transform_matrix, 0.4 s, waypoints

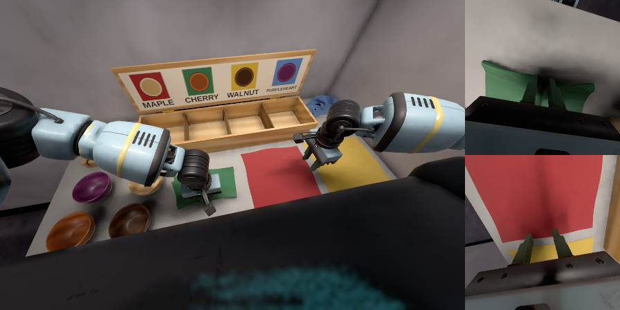R 380 -345 75, -1 -1 -100, 100 0 -1, 40. L 346 39 17, -1 0 -100, 0 100 0, 21. Base. Head -12 55. Camera 146 -14 551, 56 -11 -82, -20 -98 0
right matrix: 0.003 1.000 -0.007 0.380 1.000 -0.003 -0.007 -0.345 -0.007 -0.007 -1.000 0.075; gripper: 0.040
left matrix: -1.000 0.003 -0.007 0.346 0.003 1.000 -0.001 0.039 0.007 -0.001 -1.000 0.017; gripper: 0.021
base: 0.000 0.000 0.000
head: -0.201 0.967

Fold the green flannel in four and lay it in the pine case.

left matrix: -1.000 0.003 -0.006 0.372 0.003 1.000 0.000 0.039 0.006 0.000 -1.000 0.030; gripper: 0.034
base: 0.000 0.001 0.000
